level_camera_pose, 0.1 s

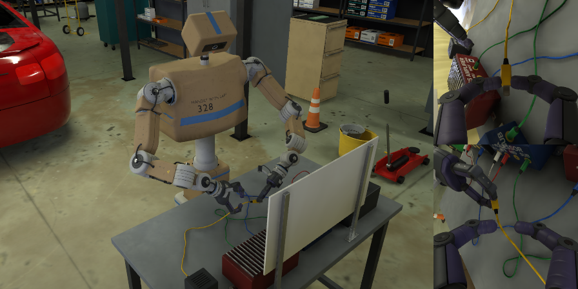R 97 918 1217, 70 63 34, -16 60 -78, 21, tips 0 -19 130, 0 19 130. L 158 953 1255, -62 57 -54, 6 72 69, 8, tips 0 13 129, 0 -11 130. Base. Camera 1054, 0 48 88, 100 1 0
R524730554570563534484560422021t500500500i500500500 L539738564438557446506572569008t500500500i500500500 B500500500

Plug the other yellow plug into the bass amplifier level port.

R530731557571560537485564425022 L539737558435555447513576564000t500493496i500512493
